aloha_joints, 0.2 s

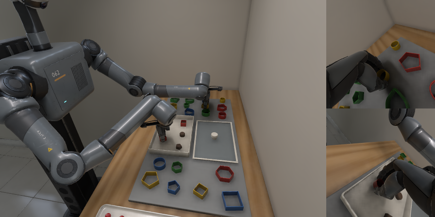R joints 37 23 -43 100 72 -84 -51, 470 43 42, 1 0 -100, -35 94 -1, 23, tips 17 27 123, 25 67 124, 6 66 124, -13 42 57. L joints 41 12 -3 55 -22 -97 92, 658 368 35, -1 0 -100, -3 -100 0, 33, tips 17 -21 124, 26 -71 125, 6 -70 125, -13 -40 65. Torso joints 667. Base. Camera 671 -593 606, -23 82 -53, 97 22 -9
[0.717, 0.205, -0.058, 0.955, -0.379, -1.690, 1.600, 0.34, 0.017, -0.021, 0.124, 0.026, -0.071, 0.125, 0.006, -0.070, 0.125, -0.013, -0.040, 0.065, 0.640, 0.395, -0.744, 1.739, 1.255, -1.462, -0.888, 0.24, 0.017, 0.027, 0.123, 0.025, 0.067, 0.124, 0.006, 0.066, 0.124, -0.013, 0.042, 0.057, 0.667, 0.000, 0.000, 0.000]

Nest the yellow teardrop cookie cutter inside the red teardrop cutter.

[0.718, 0.208, -0.052, 0.983, -0.382, -1.714, 1.583, 0.18, 0.017, -0.027, 0.123, 0.026, -0.068, 0.124, 0.006, -0.067, 0.124, -0.013, -0.040, 0.062, 0.638, 0.394, -0.746, 1.735, 1.254, -1.458, -0.892, 0.23, 0.017, 0.026, 0.123, 0.025, 0.068, 0.124, 0.006, 0.067, 0.124, -0.014, 0.041, 0.057, 0.667, 0.000, 0.000, 0.000]
